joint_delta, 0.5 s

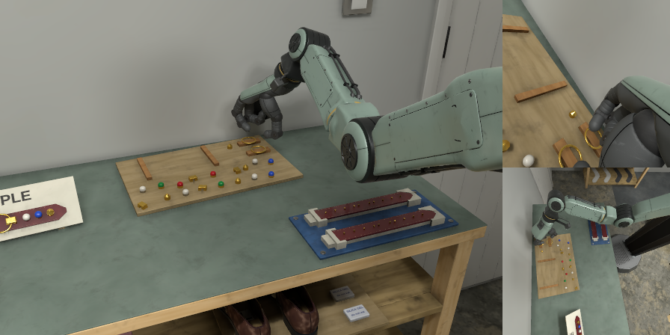R joints 26 50 59 22 -79 -35, 798 -257 907, 0 0 -100, 98 18 0, 27, tips 22 25 129, 22 88 130, 8 53 90, -13 48 80. Torso joints 577. Base. Camera -10 431 1393, 68 -56 -48, -64 -77 -1

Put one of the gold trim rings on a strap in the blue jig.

R500493485502519492501t500500500i500500500m500500500r500500500 B500500500
